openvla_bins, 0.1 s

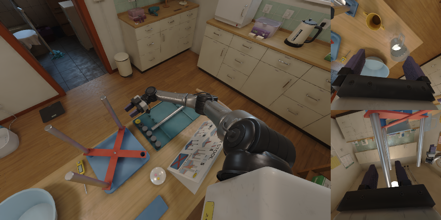R -211 12 745, -75 63 -22, 65 62 -44, 44. L -311 534 232, 0 58 82, -38 75 -54, 94. Base. Camera 808, 0 -58 -81

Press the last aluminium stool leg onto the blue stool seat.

138 128 133 137 136 122 119 128 128 128 128 128 128 255 128 128 128
